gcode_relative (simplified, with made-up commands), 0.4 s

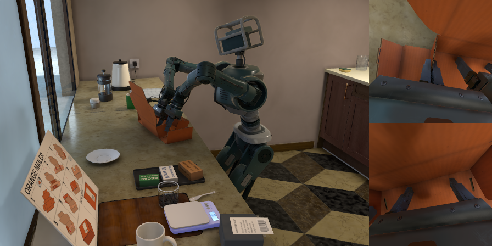R 505 -26 18, 45 12 -88, 26 -97 0, 90. L 449 96 49, 42 11 -90, 24 -97 0, 3. Base. Camera 704 1746 692, -20 -92 -34, -98 21 0

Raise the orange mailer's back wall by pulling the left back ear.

T1 G91 G1 X0.0 Y0.0 Z0.0 A0.0 B0.0 C0.0 S89.7
T2 G91 G1 X-2.4 Y-0.6 Z-2.1 A-0.1 B0.1 C0.6 S5.3
